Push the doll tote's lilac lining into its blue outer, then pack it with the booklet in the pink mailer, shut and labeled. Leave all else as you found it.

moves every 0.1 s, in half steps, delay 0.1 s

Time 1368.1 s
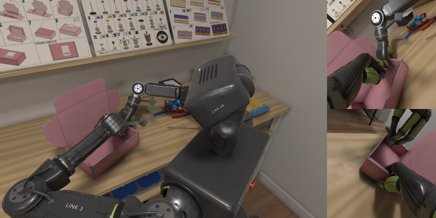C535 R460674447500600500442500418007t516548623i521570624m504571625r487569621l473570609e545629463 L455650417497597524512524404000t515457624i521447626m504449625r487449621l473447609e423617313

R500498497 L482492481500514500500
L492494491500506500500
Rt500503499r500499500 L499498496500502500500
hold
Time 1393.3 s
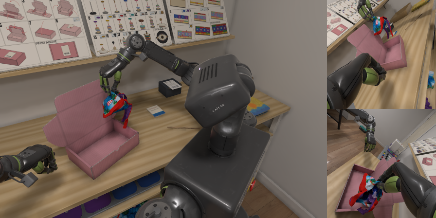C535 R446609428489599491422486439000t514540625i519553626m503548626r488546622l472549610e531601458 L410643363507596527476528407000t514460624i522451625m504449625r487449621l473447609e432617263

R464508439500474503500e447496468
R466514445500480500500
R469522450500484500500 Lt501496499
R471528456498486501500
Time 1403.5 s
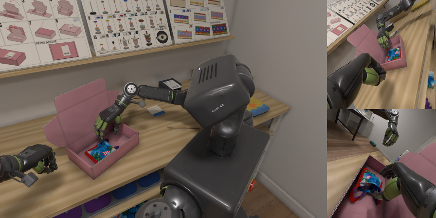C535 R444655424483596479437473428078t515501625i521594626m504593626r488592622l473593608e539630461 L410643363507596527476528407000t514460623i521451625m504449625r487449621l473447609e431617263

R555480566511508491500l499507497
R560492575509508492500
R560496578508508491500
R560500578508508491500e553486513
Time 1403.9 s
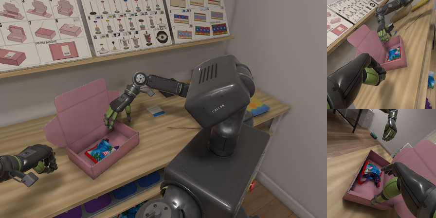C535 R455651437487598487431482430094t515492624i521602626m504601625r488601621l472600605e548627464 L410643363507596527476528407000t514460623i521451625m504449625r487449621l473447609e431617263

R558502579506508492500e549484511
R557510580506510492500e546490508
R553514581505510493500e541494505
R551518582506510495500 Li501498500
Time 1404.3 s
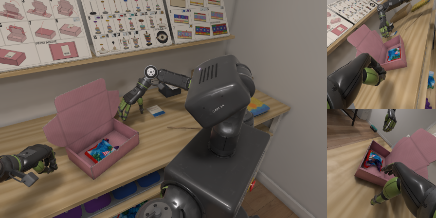C535 R467653455493599493426490434094t515492624i521601626m504601625r488602621l472601604e559624466 L410643363507596527476528407000t514460623i521451625m504449625r487449621l473447609e431617263

R551520582506510495500
R551520582505510493500
R550518581505510493500
R547520578503508495500
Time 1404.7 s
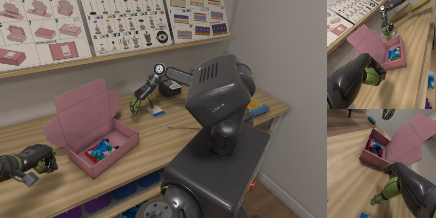C535 R479657473497600497421495439094t515492624i521601626m504601625r488602621l472601604e566624467 L410643364507596527476528407000t514460623i522451625m504449625r487449621l473447609e431617263

R544522570505506496500
R540524563503504497500
R535524557e500496500
R531522550
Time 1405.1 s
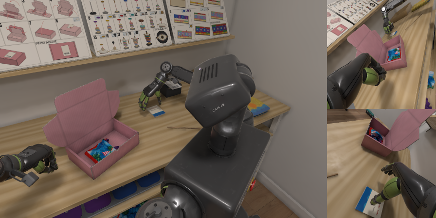C535 R489663491499600499417499444094t515492624i521601626m504601625r488602621l472601604e568624467 L410643364507596527476528407000t514460623i522451625m504449625r487449621l473447609e431617263

R529520544
R521518532
R515510521
R508502509
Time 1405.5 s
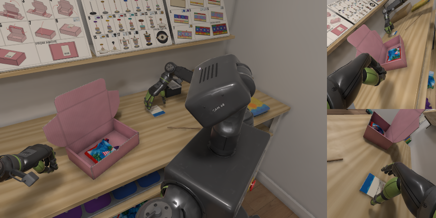C535 R495668500499600499418499443094t515492624i521601626m504601625r488602621l472601604e567624467 L410643364507596527476528407000t514460623i522451625m504449625r487449621l473447609e431617263

hold
R502498499
Li500499500
hold
Rr500499500
Rt500498499i501502499m501502500r500482499l501492503
Rt500497499i502504499m502504500r501451485l504465504
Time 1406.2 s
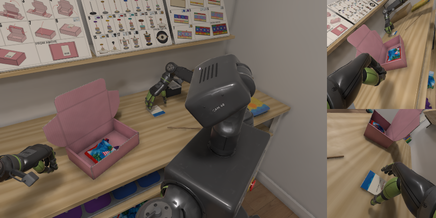C535 R495668501500600499418499443094t515492624i521601626m504601625r488600621l472600605e567624467 L410643364507596527476528407000t514460623i522451625m504449625r487449621l473447609e431617263

Rt500496499i502504499m502504500r502444460l507442483
Rm501503500r502463448l506451457
Rl503477454
Rl500498476
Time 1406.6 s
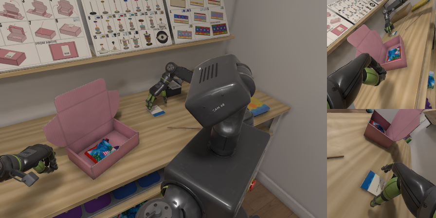C535 R495668501500600499418499443096t515488623i523606624m506605625r489541582l479541587e567624467 L410643364507596527476528407000t514460623i522451625m504449625r487449621l473447609e431617263

Rr500501497l500502493
Rt500504501i500495501m500495500r500500499l500501497 Li500498500
R499502498r500500499
R499508498t500504501i500495500m500495500
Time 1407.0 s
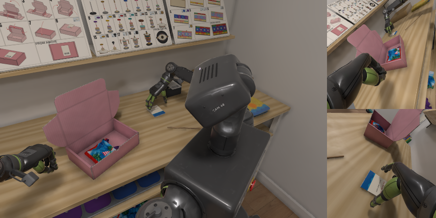C535 R495668501500600499418499443096t515489623i523604625m506605625r490541567l479539561e567624467 L410643364507596527476528407000t514460623i522451625m504449625r487449621l473447609e431617264

R497518497t500506501i500498500m500499500
R497524497t500512502i500495501m500496500r500500498l501500498
R497524497t500501500i501500500m500499500r500499500l501500500
R500522497r500500501
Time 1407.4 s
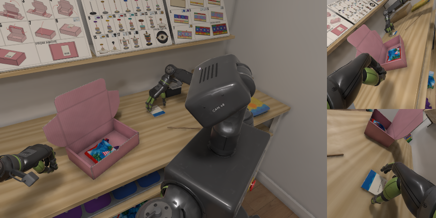C535 R495672501500600499418499443087t515497625i523598626m506600625r490540566l479539559e566626467 L410643364507596527476528407000t514460623i521451625m504449625r487449621l473447609e431617264

R500518497r500500501l500500501
R500516497i500501500
R502512499
R502506499
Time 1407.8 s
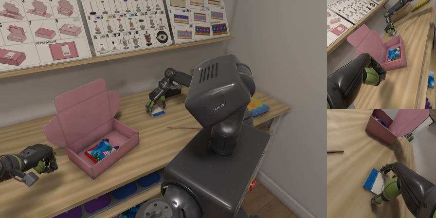C535 R494677500500600499418499443089t515495624i524599625m506599625r490540566l479539560e566628466 L410643364507596527476528407000t514460623i521451625m504449625r487449621l473447609e431617264

hold
hold
hold
Rt500512500i500488500m500488500
hold
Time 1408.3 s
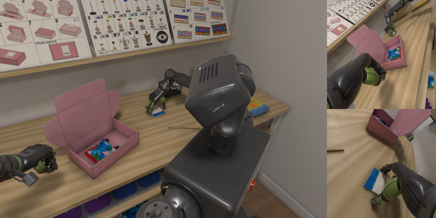C535 R494678500500600499418499443089t515495624i524599626m506599625r490540566l479539560e566628466 L410643364507596527476528407000t514460623i521451625m504449625r487449621l473447609e431617264

Rt500511500i500489500m500488500
R500500500t500499500i499500500m501493500
Rt501504501i499499500m500499500r500500499l500500499
Rt500510501i499497500m500498500r500500497l500500497
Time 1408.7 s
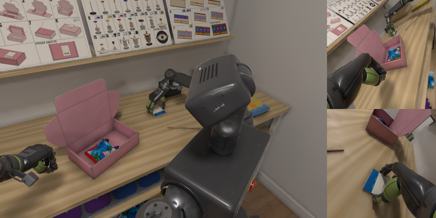C535 R494678500499600499418499443073t515501624i524589626m506588625r490540566l479539560e566628466 L410643364507596527476528407000t514460623i521451625m504449625r487449621l473447609e431617264

Ri500497500l501500497
R502500499500502500500r500500497
Rm500497499r500500497l501501497
R502500499500500500500t501509500
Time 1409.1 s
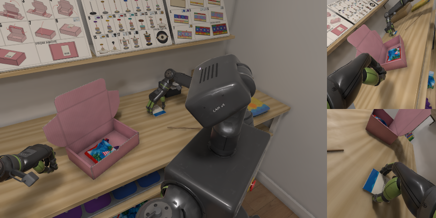C535 R494678500500600500417500444072t515502625i523589625m506589625r490540563l479539557e566628466 L410643364507596527476528407000t514460623i521451625m504449625r487449621l473447609e431617264

Rr500500497l500500498
Ri500496500m500496500r500500497l500500498
hold
Rt501509500m500495500r500501498l500501498
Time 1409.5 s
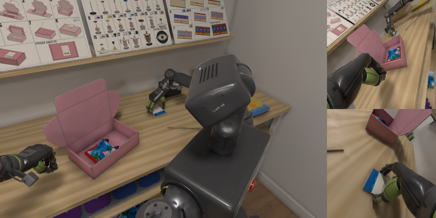C535 R494678500500600500417500444071t515503624i524589625m506589625r490540559l479540554e566628466 L410643364507596527476528407000t514460623i521451625m504449625r487449621l473447609e431617264

hold
hold
Rm500496500r499501499l500501499
hold
Li501498500
Rr500501499 Lt500498499
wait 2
R502498499
R502494499 Lt501497499i500498500
R502490499
R502484499
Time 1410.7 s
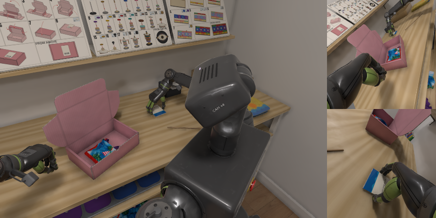C535 R494678500500600499417500444071t515503624i524589625m506589625r490542556l478542551e566628466 L410643364507596527476528407000t513460623i522451625m504449625r487449621l473447609e431617264

R502480499
R502478499
R500474497
R499468498
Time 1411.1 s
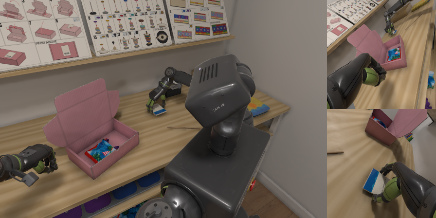C535 R494674500500600500417500444071t515503624i524589625m506589625r490542556l478542551e566627466 L410643364507596527476528407000t514460623i522451625m504449625r487449621l473447609e431617263

R502466499
R502466499
R502474499
R502482499
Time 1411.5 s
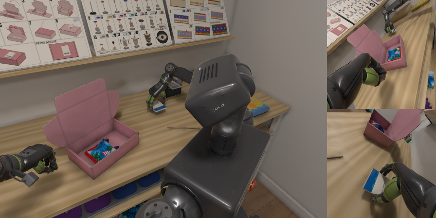C535 R494668500500600500417500444071t515503624i524589625m506589625r490542556l478542551e566625467 L410643364507596527476528407000t514460623i522451625m504449625r487449621l473447609e431617263

R502490499
hold
hold
R497492490500502500500
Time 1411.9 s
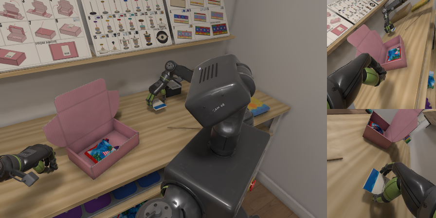C535 R494666500500600499417500444071t515503624i524589625m506589625r490542556l478542551e566624467 L410643364507596527476528407000t514460623i522451625m504449625r487449621l473447609e431617263

R495486478500504500500
R492478465500506500500e526494499
R488472455500508500500e531486500
R483468446500512500500e528490500
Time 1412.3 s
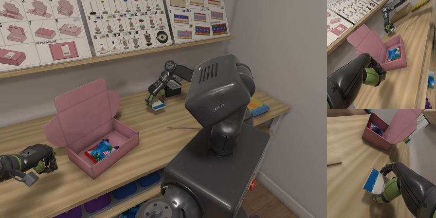C535 R493662495500600500415500447071t515503624i524589625m506589625r490542556l478542551e571622467 L410643364507596527476528407000t514460623i522451625m504449625r487449621l473447609e431617264

R479468441498514501500
R474472438498518501500
R467478436500522500500 Lt501497499
R460482434500524500500
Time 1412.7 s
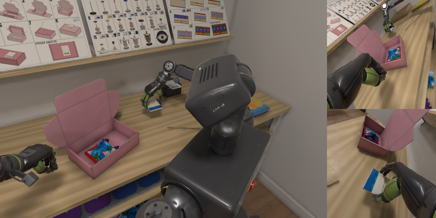C535 R488657484500600500410500456071t515503624i524589625m506589625r490542556l478542551e575622467 L410643364507596527476528407000t514460623i522451625m504449625r487449621l473447609e431617264

R456484432498526501500
R455486431498530501500
R456488432498530501500e481490503
R457490437498532501500
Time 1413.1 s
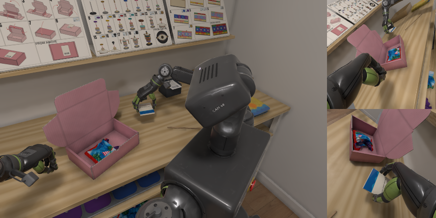C535 R479654469500600500403500475071t515503624i524589625m506589625r490542556l478542551e574621467 L410643364507596527476528407000t514460623i522451625m504449625r487449621l473447609e431617264

R458492441500532500500
R462496448500534500500
R464500452498534501500
R466500453498534501500
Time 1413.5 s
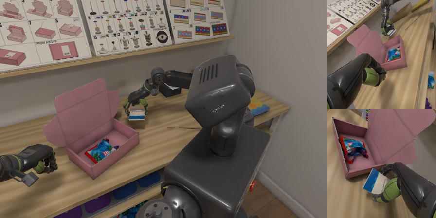C535 R469653457500600500400500499071t515503624i524589625m506589625r490542556l478542551e567620467 L410643364507596527476528407000t514460623i522451625m504449625r487449621l473447609e431617264

R464500452500536500500
R466500453500536500500
R466500453498534501500
R466500453498534501500
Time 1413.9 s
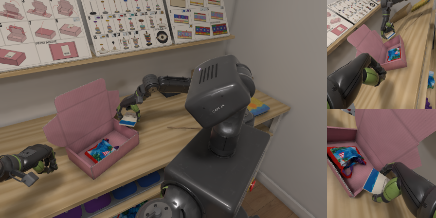C535 R460654445500600500404500529071t515503624i524589625m506589625r490542556l478542551e552620466 L410643364507596527476528407000t514460623i522451625m504449625r487449621l473447609e431617264

R464500454500536500500
R465500456500534500500e425494477
R470500458500530500500e433490476
R479500468500524500500
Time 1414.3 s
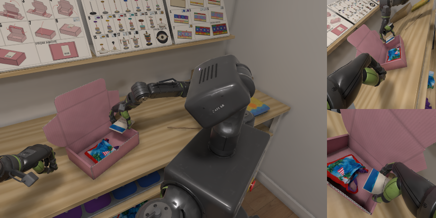C535 R453654436500600500413500550071t515503624i524589625m506589625r490542556l478542551e540620462 L410643363507596527476528407000t514460623i522451625m504449625r487449621l473447609e431617264

R487500482500516500500
R496498493
R500498497
hold
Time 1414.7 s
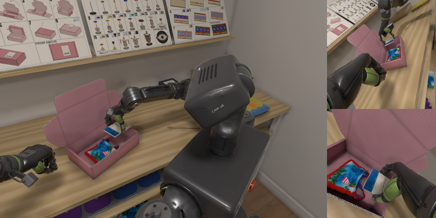C535 R449654431500600500421500561071t515503624i524589625m506589625r490542556l478542551e532619459 L410643363507596527476528407000t514460623i522451625m504449625r487449621l473447609e431617263

R503498500
R503498500502500499500 Li500499500
R503500500505500496500 Lt501496499
R500502500510500494500
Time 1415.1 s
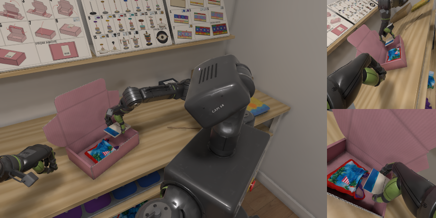C535 R449655431501600501420500561071t515503624i524589625m506589625r490542556l478542551e532619459 L410643363507596527476528407000t514460623i522452625m504449625r487449621l473447609e431617264

R498506501518500487500
R497510500524500482500
R499512498527500480500 Lt501497499
R497514500530500477500 Li500498500
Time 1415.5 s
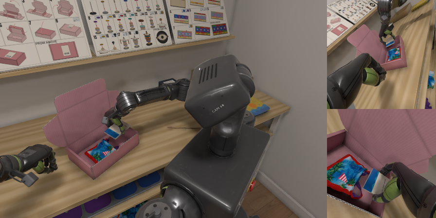C535 R449657432511598516420499560071t515503624i524589625m506589625r490542556l478542551e526617456 L410643363507596527476528407000t514460623i522452625m504449625r487449621l473447609e431617264

R497516500530500477500
R498516501527500480500
R500520500521500485500
R500524500515500490500
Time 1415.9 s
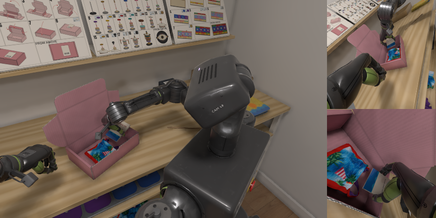C535 R448660433527590536420500560071t515503624i524589625m506589625r490542556l478542551e517615449 L410643363507596527476528407000t514460623i521452625m504449625r487449621l473447609e431617263

R503528500e489506491
R503530500500500500500
R502526499492500506500
R502522499486500512500
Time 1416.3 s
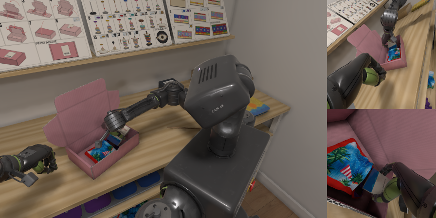C535 R448667433529587539420500560071t515503624i524589625m506589625r490542556l478542551e514616447 L410643363507596527476528407000t514460623i521452625m504449625r487449621l473447609e431617264

R501516502477500516500
R501512502473500520500
R503510500470500523500
R502510499470500523500
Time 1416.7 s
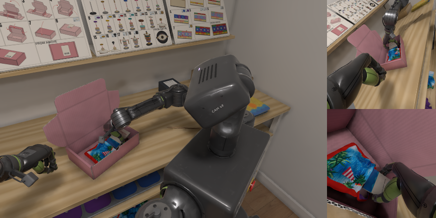C535 R448671432515597520420500560071t515503624i524589625m506589625r490542556l478542551e523623453 L410643363507596527476528407000t514460623i521452625m504449625r487449621l473447609e431617264

R502512499471500522500
R502512499476500521500e541518521
R502512499483500514500
R502512499491500508500t500510500i500495500m500494499r500501499
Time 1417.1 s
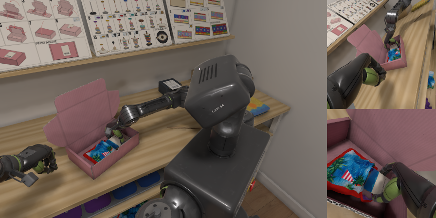C535 R447675431501600502420499561071t515503624i524589625m506589625r490542556l478542551e531627457 L410643363507596527476528407000t514460623i521452625m504449625r487449621l473447609e431617264

R502510499495500504500
R503506500
hold
hold
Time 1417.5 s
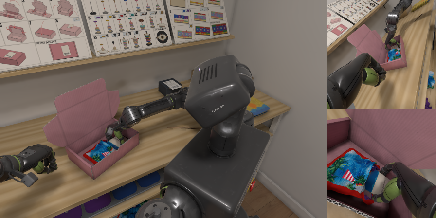C535 R447676431500600500420500561071t515503624i524588625m506589625r490543556l478542551e532628458 L410643363507596527476528407000t514460623i521452625m504449625r487449621l473447609e431617264

Li501498500
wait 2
Rt500511500i500495500m500494500
Rt500507501i500498501m500497501r500499502l500499501
Rt500500501i500503501m500503501r500498506l501497503
Rt500496500i500507500m500507500r500497507l501498507
Rt500495500r500499507
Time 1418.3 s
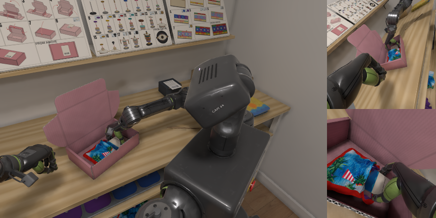C535 R447676431500600500420499561072t515502625i524590626m507590626r490541558l478540553e532628458 L410643363507596527476528407000t514460623i522452625m504449625r487449621l473447609e431617264

Rl500500504
Rr500500502
Rr500500502l500500501
Rr500500501
hold
